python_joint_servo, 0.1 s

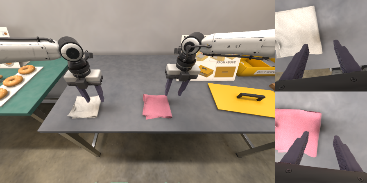R joints 107 34 -115 90 -76 74 52, 507 -188 95, 0 0 -100, -2 -100 0, 60. L joints 107 43 -114 102 100 -76 58, 463 214 95, 0 1 -100, 4 -100 -1, 60. Torso joints 385. Base. Head 0 48. Camera 148 0 502, 67 0 -74, 0 -100 0
right.servo_j([1.863, 0.602, -2.014, 1.572, -1.322, 1.298, 0.905])
right.gripper.move(0.060)
left.servo_j([1.874, 0.755, -1.988, 1.783, 1.741, -1.334, 1.006])
left.gripper.move(0.060)
torso.move(0.385)
base.move(0.000, 0.000, 0.000)
head.move(0.001, 0.836)

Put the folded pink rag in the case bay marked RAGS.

right.servo_j([1.816, 0.596, -2.028, 1.623, -1.364, 1.229, 0.967])
left.servo_j([1.818, 0.746, -2.012, 1.734, 1.688, -1.304, 0.977])
